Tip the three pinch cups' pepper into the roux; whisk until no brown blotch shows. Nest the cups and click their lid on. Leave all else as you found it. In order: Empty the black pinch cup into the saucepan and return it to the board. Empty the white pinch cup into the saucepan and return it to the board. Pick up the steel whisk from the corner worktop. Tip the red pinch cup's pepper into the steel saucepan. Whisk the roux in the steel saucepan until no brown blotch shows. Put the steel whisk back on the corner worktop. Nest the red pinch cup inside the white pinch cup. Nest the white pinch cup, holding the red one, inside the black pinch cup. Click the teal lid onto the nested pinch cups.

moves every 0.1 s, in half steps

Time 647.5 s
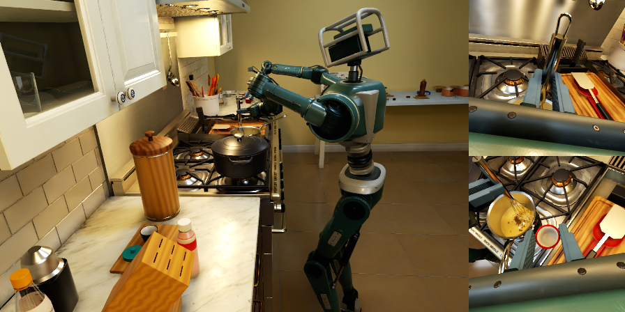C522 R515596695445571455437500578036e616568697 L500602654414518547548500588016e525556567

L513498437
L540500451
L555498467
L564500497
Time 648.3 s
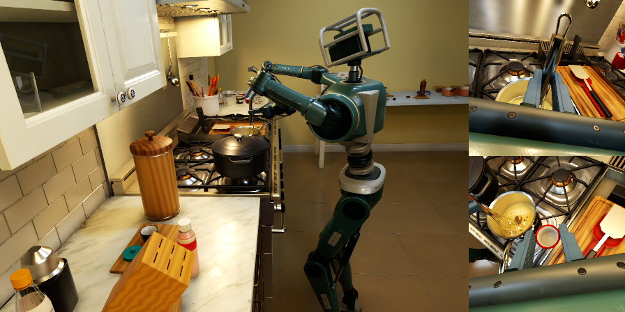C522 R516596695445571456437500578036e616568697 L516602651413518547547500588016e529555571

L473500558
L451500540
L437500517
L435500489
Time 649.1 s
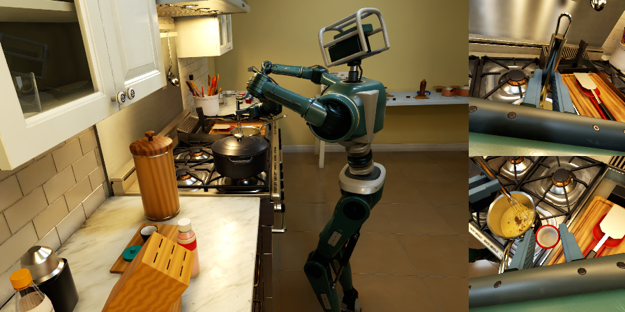C522 R515596695445571455437500578036e616568697 L499602651414518547548500588016e524555564

L538498447
L558498469
L566500495
L562500523
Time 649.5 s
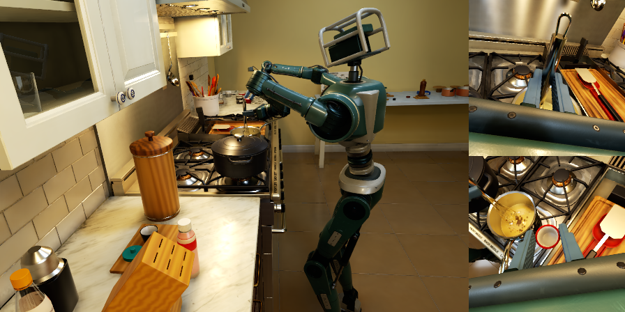C522 R515596695445571455437500578036e616568697 L510602644414518547548500588016e525553564

L550500544
L525502560
L499502564
L471500559
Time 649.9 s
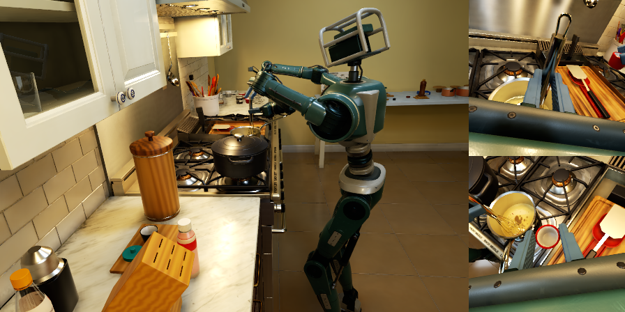C522 R516596695445571456437500578036e616568697 L515602655413518546547500588016e530555573

L451500542
L437500517
L435500491e473506470
L443498465e466500457
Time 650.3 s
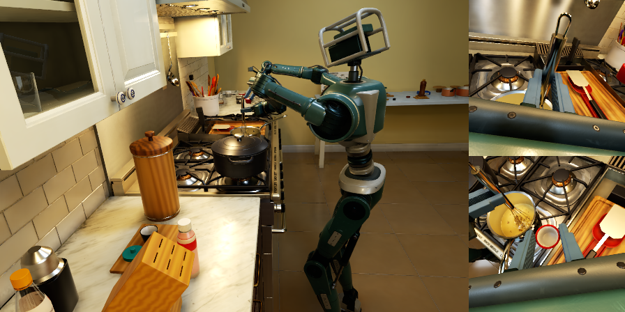C522 R515596695445571455437500578036e616568697 L504602659413518547548500588016e528557572

L462500451
L479498464
hold
hold
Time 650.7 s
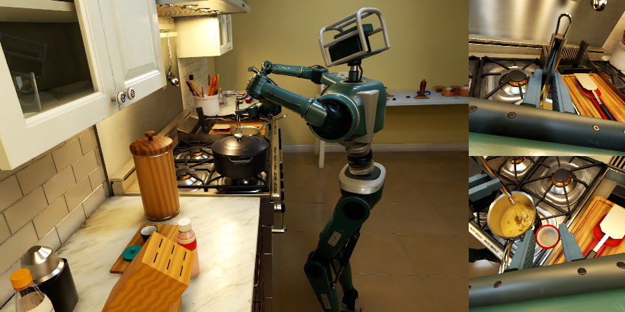C522 R515596695445571456437500578036e616568697 L499602652414518547548500588016e524556565

hold
hold
hold
hold
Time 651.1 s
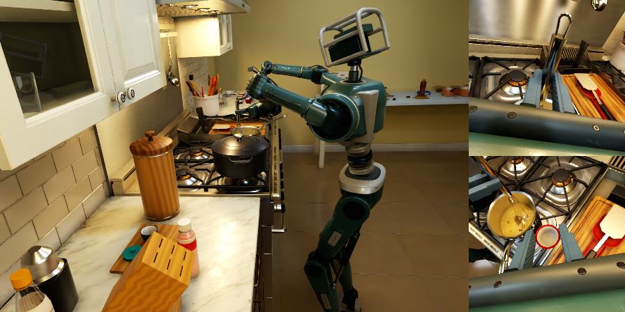C522 R515596695445571455437500578036e616568697 L499602652414518547548500588016e524556565

hold
L510500473
L522500450
L540498449
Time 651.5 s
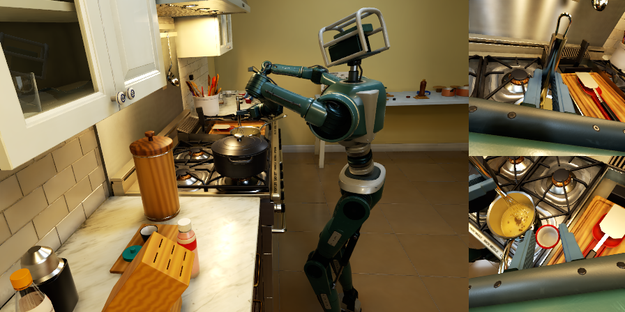C522 R515596696445571455437500578036e616568697 L501602648414518547548500588016e523555562

L555498465
L564498497
L562500523
L546502544
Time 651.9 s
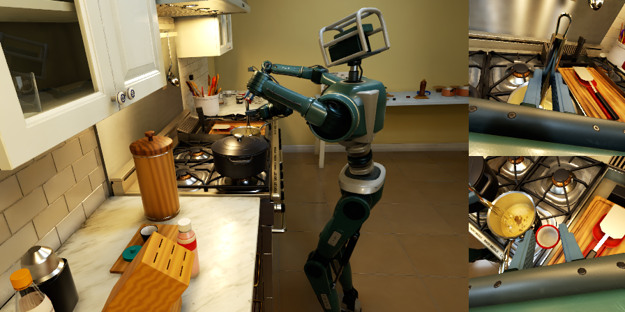C522 R516596695445571456437500578036e616568697 L513602645414518547548500588016e525554566

L525500558
L497500564
L475500558
L451500540
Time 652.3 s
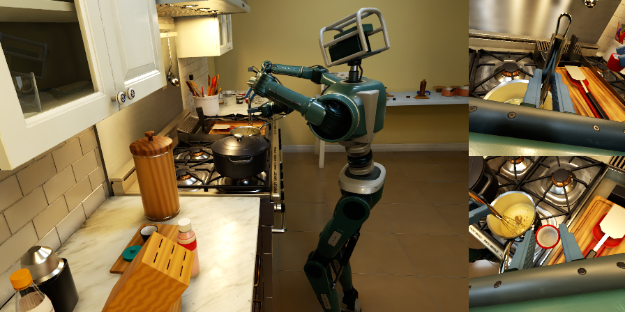C522 R516596695445571456437500578036e616568697 L514602658413518547547500588016e530557574

L437500517
L433500489
L443500467
L463498447
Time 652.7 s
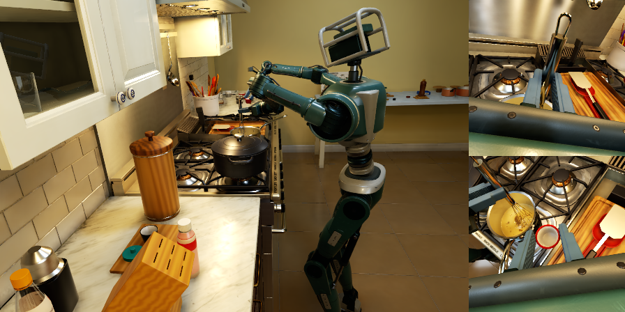C522 R515596695445571455437500578036e616568697 L501602657414518547548500588016e526557569

L487498437
L515498439
L538500447
L558500471
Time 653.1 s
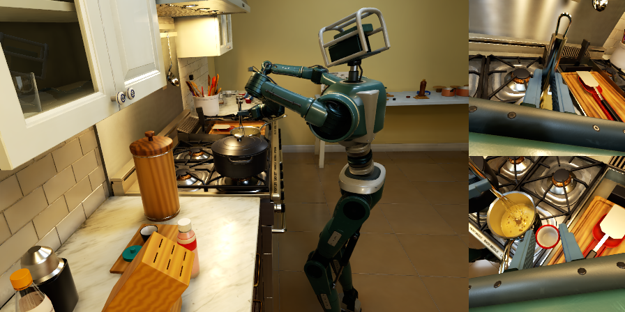C522 R515596695445571455437500578036e616568697 L503602645414518547548500588016e523554561

L566498495
L562500523
L548500544
L525500560
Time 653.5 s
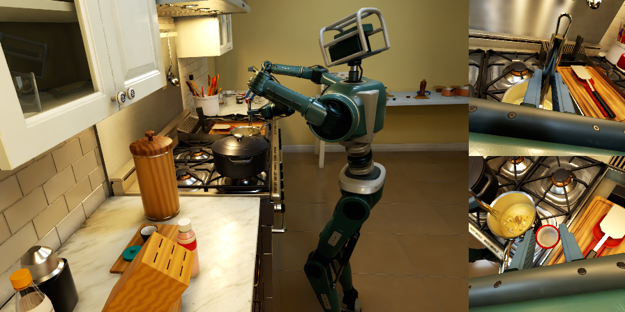C522 R516596695445571456437500578036e616568697 L515602648413518547548500588016e527554569

L499500564
L473502556
L451502542
L437500517
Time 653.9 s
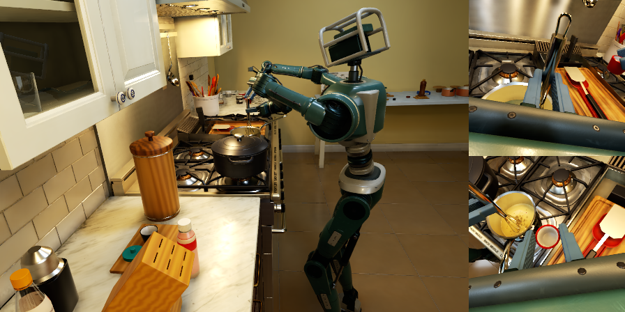C522 R516596695445571456437500578036e616568697 L511602660413518547547500588016e530557574

L433498491
L443498465
L462498447
L489500437
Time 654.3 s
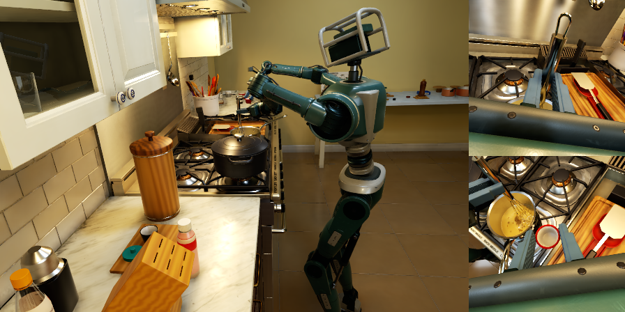C522 R515596695445571455437500578036e616568697 L500602654414518547548500588016e525556567

L515498439
L540500451
L556498469
L564498495
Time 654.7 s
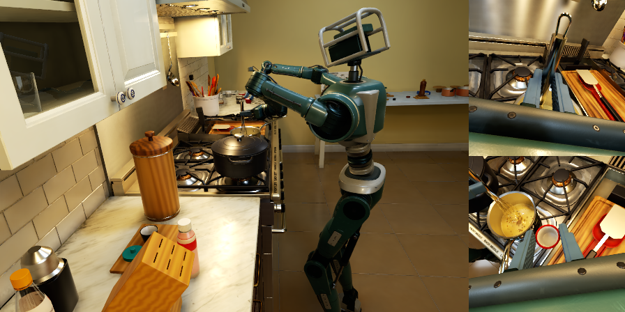C522 R515596695445571455437500578036e616568697 L506602644414518547548500588016e523553562

L562500521
L548502544
L527500560
L497500562e517522535
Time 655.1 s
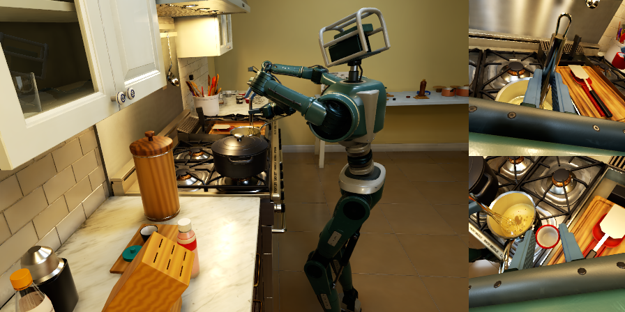C522 R516596695445571456437500578036e616568697 L516602651413518547547500588016e529555571

L473500558
L451502540
L437500519
L435500489
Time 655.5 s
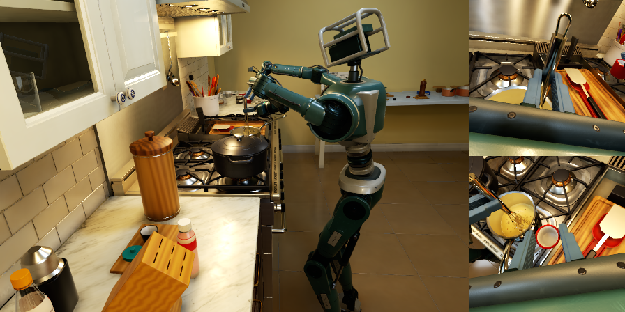C522 R516596696445571455437500578036e616568697 L508602660413518547548500588016e529558573

L441498467
L463498447
L487498437
L515498439
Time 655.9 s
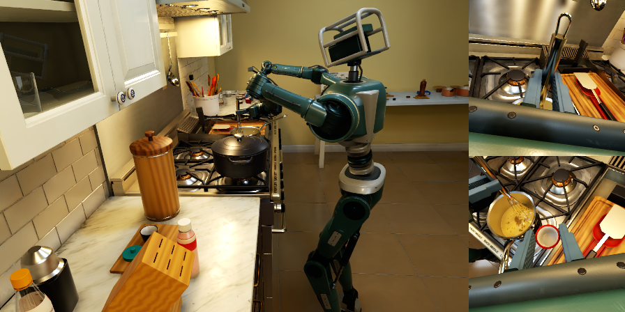C522 R515596695445571455437500578036e616568697 L499602651414518547548500588016e523556564

L538498449
L558500471
L566500493
L562500523
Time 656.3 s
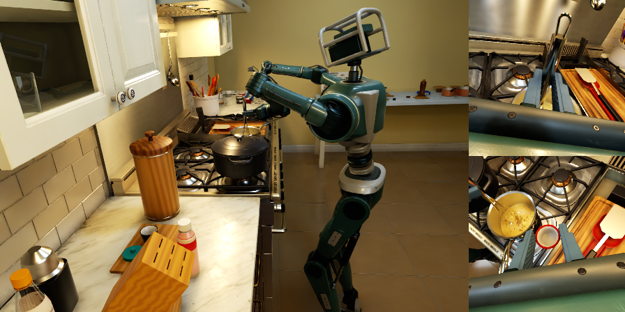C522 R515596695445571455437500578036e616568697 L510602644414518547548500588016e524554563

L548500544
L525500560
L501500564
L473500556
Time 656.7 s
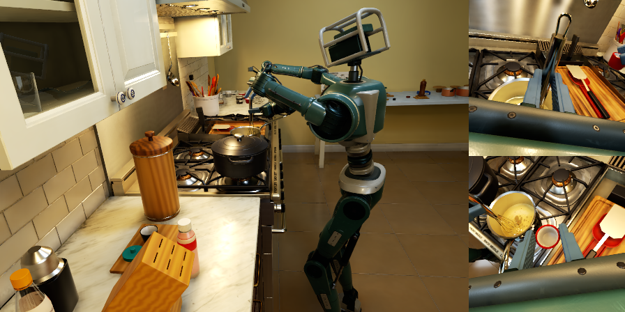C522 R516596695445571456437500578036e616568697 L515602655413518546547500588016e529556573

L451500542
L437500517
L433500491
L443500465
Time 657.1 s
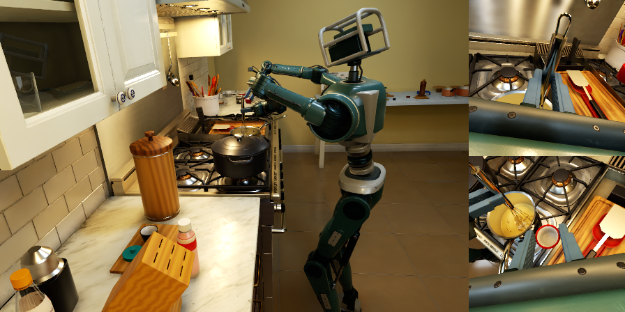C522 R515596695445571455437500578036e616568697 L504602659413518547548500588016e528558572

L460500451
L481500463
L493498487
hold
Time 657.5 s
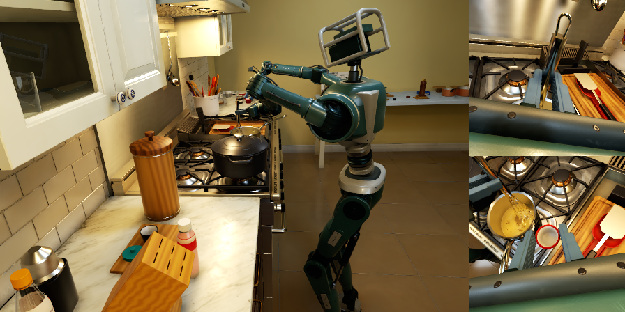C522 R515596695445571456437500578036e616568697 L499602652414518547548500588016e524556565

hold
hold
L510498473
L524498450
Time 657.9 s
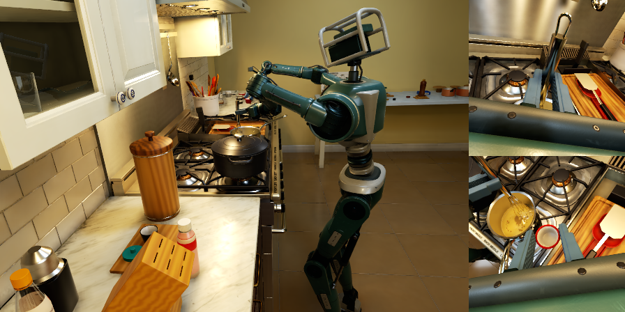C522 R515596696445571455437500578036e616568697 L499602651414518547548500588016e523556564

L542498448
L555500465
L564500497
L562500523
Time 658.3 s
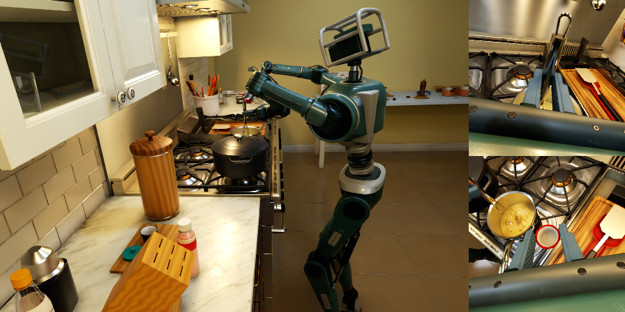C522 R515596695445571456437500578036e616568697 L509602644414518547548500588016e524553563

L548500546
L525500558
L497500562
L473500558e508522523
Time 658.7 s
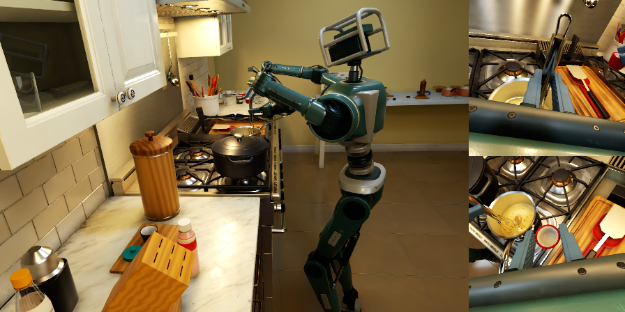C522 R516596695445571456437500578036e616568697 L515602655413518547547500588016e529556573

L451500542
L439500519
L435500489
L443500467
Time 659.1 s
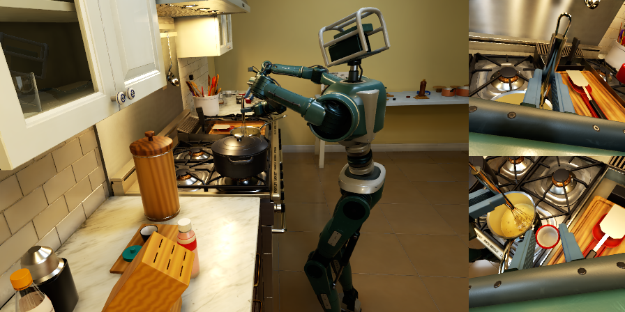C522 R515596695445571455437500578036e617568697 L504602659414518547548500588016e527558572

L463498445
L487498437
L515498439
L538498449
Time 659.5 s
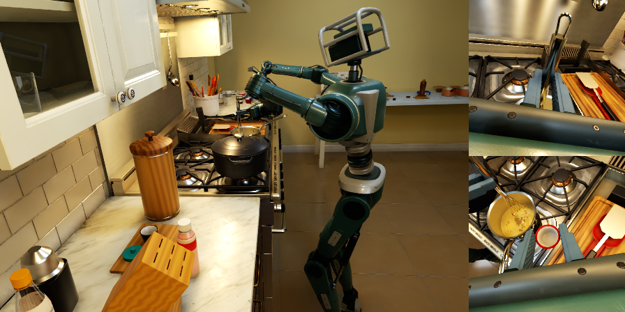C522 R515596695445571455437500578036e617568697 L501602647414518547548500588016e522555562

L556500471
L564500495
L562500523
L550500544
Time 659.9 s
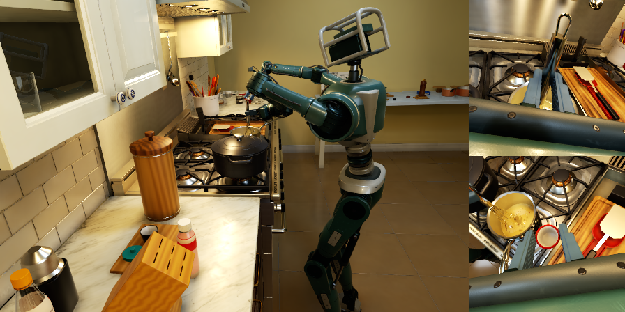C522 R515596695445571456437500578036e617568697 L513602645414518547548500588016e525554566

L525500558
L499500564
L473500556
L451500544
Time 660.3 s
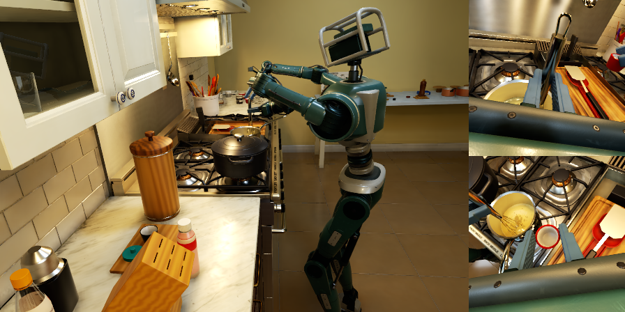C522 R516596695445571456437500578036e617568697 L514602658413518547547500588016e530557574

L437500517
L433500491
L443500465
L462500447
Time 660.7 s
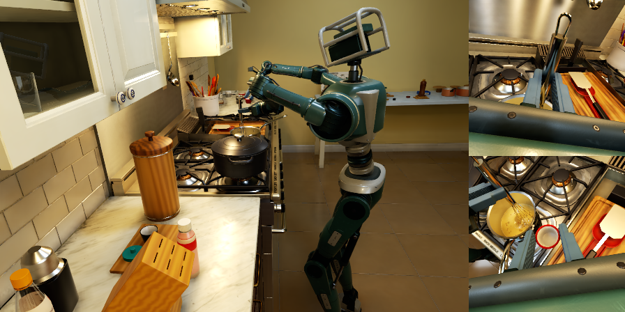C522 R515596695445571455437500578036e617568697 L501602657414518547548500588016e526558569

L489498437
L515498437
L540498451
L555500467
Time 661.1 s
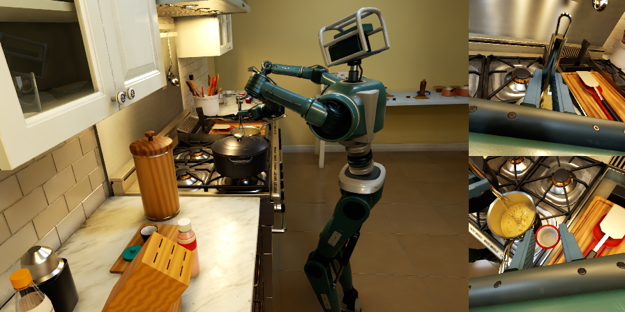C522 R515596695445571455437500578036e617568697 L503602645414518547548500588016e522554561

L564498497
L562498521
L548500546
L527502560
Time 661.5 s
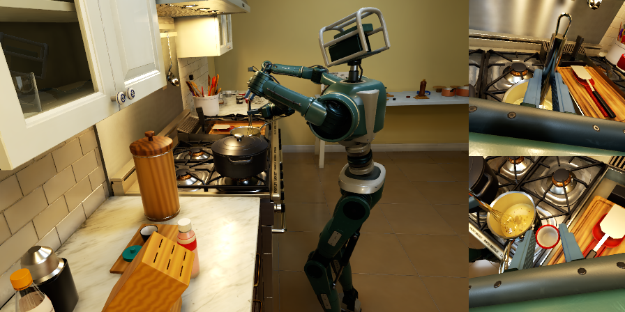C522 R516596695445571456437500578036e617568697 L515602648413518547548500588016e527554569

L499502564
L475500556
L451500540e494520502
L437500519e483514485
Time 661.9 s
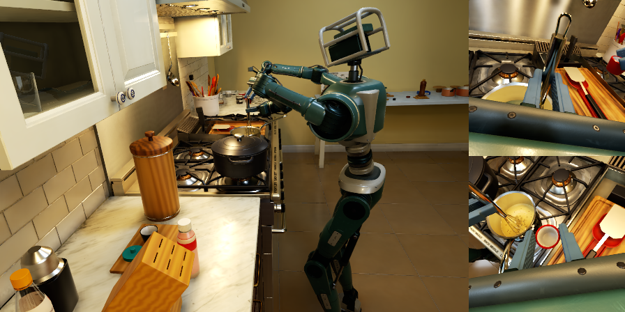C522 R516596695445571456437500578036e617568697 L511602660413518547547500588016e529558574

L433500489
L443498467
L465498447
L487498437
